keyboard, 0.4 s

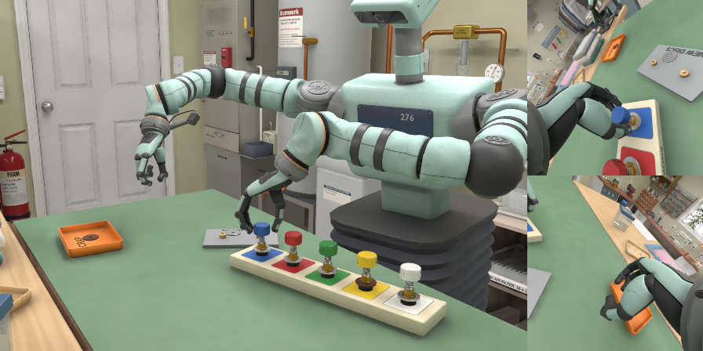R -231 284 1089, 16 98 -8, -43 0 -90, 14, tips 14 20 90, 14 58 92, 6 36 62. L -2 322 930, 1 100 -1, 100 -1 -5, 34, tips 13 -16 104, 20 -62 105, 5 -63 106. Base. Camera 1263, 0 23 97, 100 0 0

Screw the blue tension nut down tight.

L> q44 x1
